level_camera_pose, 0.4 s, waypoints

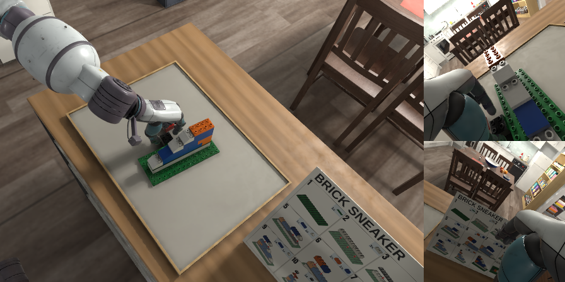R 212 483 -16, 0 100 0, 82 0 57, 119, tips 21 -14 152, 30 130 154, 6 130 155. L -36 806 492, 3 100 2, -83 4 -55, 24, tips 22 -27 153, 22 -88 155, 9 -54 93. Base. Camera 848, 10 85 51, 99 -12 0
R553621246500600500582500557119t500500500i500500500m500500500 L491701373503600502417504445024t500500500i500500500m500500500 B500500500

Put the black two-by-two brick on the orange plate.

L491704373503600502416504445013t500493500i501509500
